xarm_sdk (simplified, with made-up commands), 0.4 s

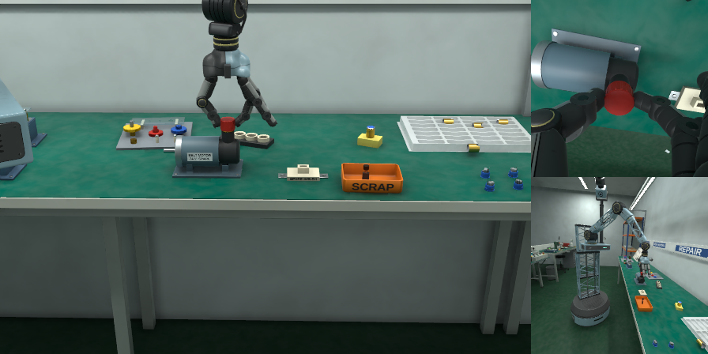R 709 324 137, 0 1 -100, 91 -40 -1, 28, tips 0 -27 175, 30 98 175, 0 24 177, -30 108 170. Base. Camera 27 -1075 681, 45 79 -41, 87 -49 -1
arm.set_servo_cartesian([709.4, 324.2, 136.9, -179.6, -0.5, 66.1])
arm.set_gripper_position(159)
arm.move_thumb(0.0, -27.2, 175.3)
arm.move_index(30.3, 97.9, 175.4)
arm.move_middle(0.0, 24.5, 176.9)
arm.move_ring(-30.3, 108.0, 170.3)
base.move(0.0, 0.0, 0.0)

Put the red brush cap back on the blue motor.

arm.set_servo_cartesian([709.5, 321.6, 136.7, -179.6, -0.2, 17.6])
arm.set_gripper_position(77)
arm.move_thumb(0.0, -4.1, 165.4)
arm.move_index(30.3, 98.1, 175.2)
arm.move_middle(0.0, -11.5, 160.2)
arm.move_ring(-30.3, 108.6, 169.5)
base.move(-0.1, 0.0, 0.0)
